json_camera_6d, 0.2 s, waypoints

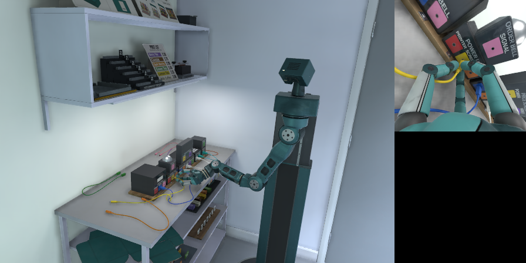R -113 283 1730, -93 12 35, 18 -69 70, 6, tips 0 -12 152, 8 5 151, -10 6 151. Base. Camera 1671, 4 -95 -30
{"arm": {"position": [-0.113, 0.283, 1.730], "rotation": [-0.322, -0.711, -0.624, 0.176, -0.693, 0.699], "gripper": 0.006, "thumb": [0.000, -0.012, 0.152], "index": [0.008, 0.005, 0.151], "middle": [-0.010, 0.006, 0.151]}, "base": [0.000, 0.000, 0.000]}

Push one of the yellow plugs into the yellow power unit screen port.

{"arm": {"position": [-0.116, 0.283, 1.732], "rotation": [-0.316, -0.713, -0.626, 0.176, -0.692, 0.700], "gripper": 0.000, "thumb": [0.000, 0.003, 0.143], "index": [-0.010, -0.005, 0.139], "middle": [0.008, -0.005, 0.139]}, "base": [0.000, 0.000, 0.000]}
